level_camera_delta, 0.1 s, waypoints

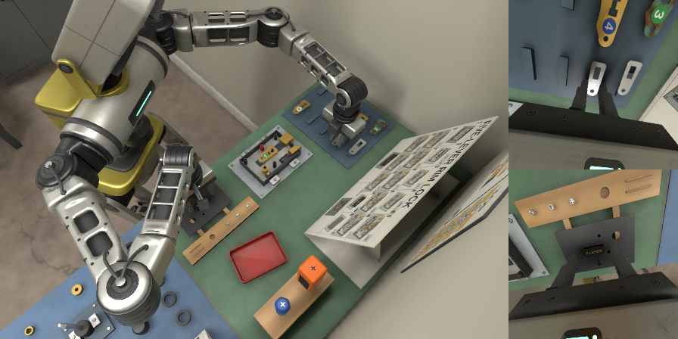R -197 845 369, 0 100 0, -74 0 -67, 61. L 194 878 563, -1 100 0, 67 1 -74, 20. Base. Camera 896, -5 88 47, 100 6 0

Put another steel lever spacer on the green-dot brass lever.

R500500500500501501500 L499489499500500500496 B500500500
